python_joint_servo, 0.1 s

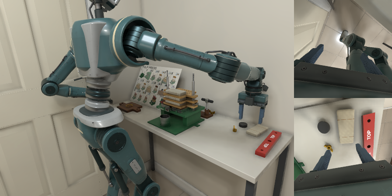R joints 55 58 -66 67 -104 78 3, 492 -466 852, -1 0 -100, 7 -100 0, 74. L joints -49 19 3 124 -159 76 -156, 119 270 716, -3 -11 -99, 29 -95 9, 110. Torso joints 452. Base. Camera -377 -803 1239, 59 75 -30, 77 -63 -7
right.servo_j([0.964, 1.007, -1.155, 1.165, -1.817, 1.363, 0.048])
right.gripper.move(0.074)
left.servo_j([-0.849, 0.333, 0.044, 2.170, -2.768, 1.323, -2.722])
left.gripper.move(0.110)
torso.move(0.452)
base.move(0.000, 0.000, 0.000)

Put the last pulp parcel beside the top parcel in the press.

right.servo_j([0.960, 0.972, -1.150, 1.066, -1.822, 1.334, 0.091])
